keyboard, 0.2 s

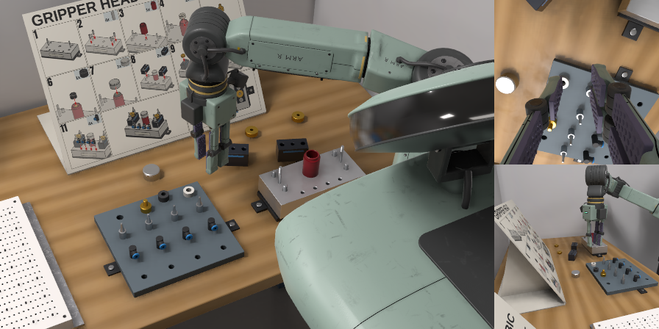R -41 964 1058, 0 100 0, 72 -1 -69, 29. Base. Camera 1070, 2 68 73, 100 -3 0

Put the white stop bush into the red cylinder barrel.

> a27 f22 s4
